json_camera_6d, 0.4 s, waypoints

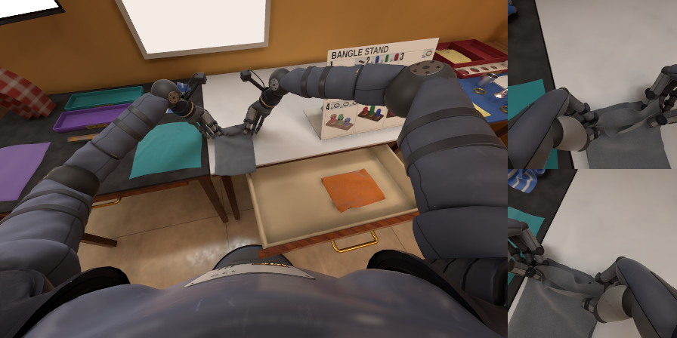R -32 -148 658, -41 83 38, -18 -48 86, 0, tips 17 39 124, 22 53 126, 6 52 126, -13 51 122, -29 53 110. L -136 -140 651, 58 65 49, 18 49 -85, 0, tips 14 -44 123, 23 -54 126, 4 -54 125, -13 -52 122, -29 -53 110. Base. Head -3 58. Camera 1302, 0 -53 -85
{"right": {"position": [-0.032, -0.148, 0.658], "rotation": [-0.895, -0.284, -0.345, -0.180, -0.477, 0.860], "gripper": 0.000, "thumb": [0.017, 0.039, 0.124], "index": [0.022, 0.053, 0.126], "middle": [0.006, 0.052, 0.126], "ring": [-0.013, 0.051, 0.122], "little": [-0.029, 0.053, 0.110]}, "left": {"position": [-0.136, -0.140, 0.651], "rotation": [0.797, -0.581, -0.164, 0.179, 0.487, -0.855], "gripper": 0.000, "thumb": [0.014, -0.044, 0.123], "index": [0.023, -0.054, 0.126], "middle": [0.004, -0.054, 0.125], "ring": [-0.013, -0.052, 0.122], "little": [-0.029, -0.053, 0.110]}, "base": [0.000, 0.000, 0.000], "head": [-0.054, 1.012]}

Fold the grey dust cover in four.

{"right": {"position": [-0.031, -0.148, 0.657], "rotation": [-0.895, -0.279, -0.347, -0.179, -0.487, 0.855], "gripper": 0.028, "thumb": [0.015, 0.025, 0.124], "index": [0.021, 0.069, 0.125], "middle": [0.003, 0.068, 0.125], "ring": [-0.012, 0.067, 0.122], "little": [-0.028, 0.069, 0.109]}, "left": {"position": [-0.137, -0.140, 0.651], "rotation": [0.798, -0.580, -0.164, 0.179, 0.487, -0.855], "gripper": 0.028, "thumb": [0.015, -0.025, 0.124], "index": [0.021, -0.068, 0.125], "middle": [0.004, -0.067, 0.125], "ring": [-0.013, -0.068, 0.122], "little": [-0.028, -0.070, 0.110]}, "base": [0.000, 0.000, 0.000], "head": [-0.053, 1.012]}
